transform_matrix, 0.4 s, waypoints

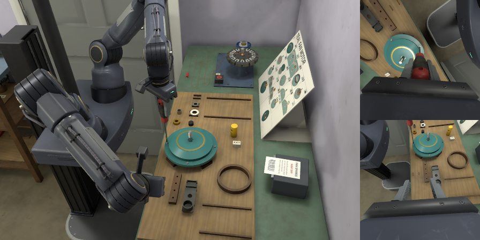R 389 -419 212, 1 71 -71, 100 -2 0, 50. L 364 -103 208, 0 0 -100, -79 61 0, 31. Base. Camera 605 -986 958, -15 74 -66, 99 15 -6
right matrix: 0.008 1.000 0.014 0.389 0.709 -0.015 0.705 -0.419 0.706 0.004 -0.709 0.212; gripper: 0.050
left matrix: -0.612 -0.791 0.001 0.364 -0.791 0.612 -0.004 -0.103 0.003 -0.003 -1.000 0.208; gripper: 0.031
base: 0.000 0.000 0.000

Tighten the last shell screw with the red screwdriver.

right matrix: 0.009 1.000 0.013 0.389 0.708 -0.015 0.706 -0.419 0.706 0.002 -0.708 0.212
left matrix: 0.241 -0.971 -0.002 0.360 -0.971 -0.241 0.000 -0.103 0.000 0.002 -1.000 0.208; gripper: 0.000
